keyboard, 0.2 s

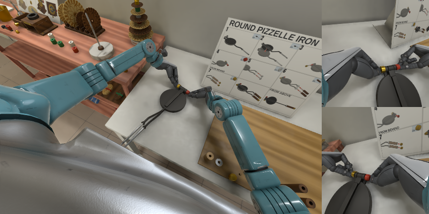R 149 529 387, -71 58 39, 61 24 75, 0, tips 14 39 124, 17 48 124, 6 44 68. L 77 525 446, 37 65 -66, -57 -40 -72, 0, tips 14 -41 124, 18 -49 125, 6 -44 69. Base. Head 26 59. Camera 546, 0 86 51, 100 0 0

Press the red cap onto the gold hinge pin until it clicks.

R> a2 w2 middle 0 0 -1 L> d2 s2 thumb -2 13 7 index -3 -14 7
